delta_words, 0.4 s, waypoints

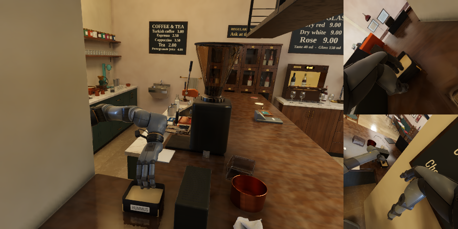R -470 7 871, 0 100 0, 53 0 -85, 96, tips 17 -13 122, 29 106 124, 6 107 125, -18 107 121. L -67 428 600, 11 97 -21, 25 18 95, 41, tips 17 -18 123, 26 -76 124, 6 -76 124, -15 -76 121. Camera 477, 1 29 96, 100 -4 0

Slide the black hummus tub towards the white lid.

R left 1 L down 4 tipaway 0 open 1t500500500i500500500m500501500r500500500
